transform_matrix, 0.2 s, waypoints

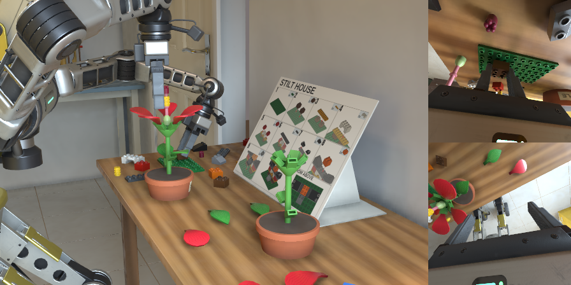R 362 -177 280, 0 0 -100, 0 -100 0, 110. L 441 274 36, -45 -11 -88, 25 -97 0, 30. Base. Camera 338 -1297 475, 12 96 -26, 99 -13 -2
right matrix: 1.000 0.000 -0.001 0.362 0.000 -1.000 0.001 -0.177 -0.001 -0.001 -1.000 0.280; gripper: 0.110
left matrix: 0.855 0.251 -0.454 0.441 0.223 -0.968 -0.114 0.274 -0.469 -0.004 -0.883 0.036; gripper: 0.030
base: 0.000 0.000 0.000

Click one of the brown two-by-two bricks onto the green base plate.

left matrix: 0.856 0.247 -0.455 0.441 0.220 -0.969 -0.112 0.274 -0.468 -0.004 -0.884 0.032; gripper: 0.000
